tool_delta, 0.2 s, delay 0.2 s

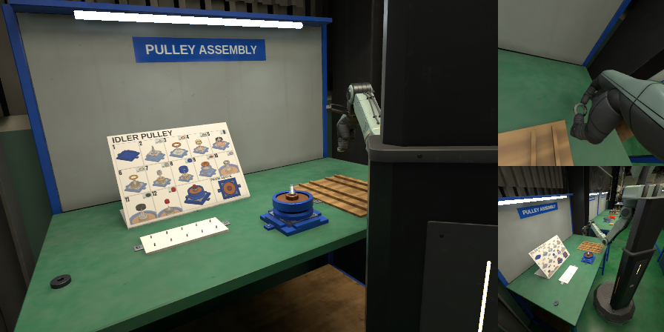R 362 245 1185, -9 99 5, 17 -4 98, 14, tips 22 32 130, 23 77 131, 8 54 76, -13 51 68. Base. Camera 352, -2 23 97, 100 7 0

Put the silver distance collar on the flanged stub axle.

R477412473501500499486t500505498i501494498m500500500r500500500 B500500500
